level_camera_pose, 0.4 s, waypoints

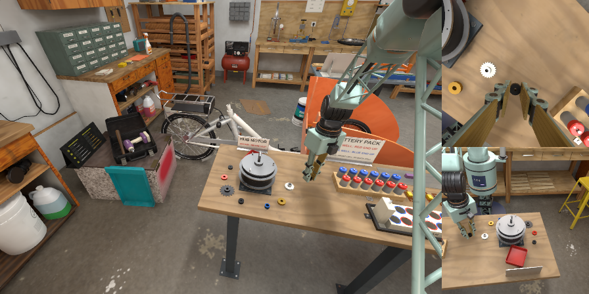R 408 654 646, -1 100 -1, 94 1 35, 23. Base. Camera 732, 0 60 80, 100 0 0
R602664412499600499594501535023 B500500500

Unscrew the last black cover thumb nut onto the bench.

R602676412500600500598500518000
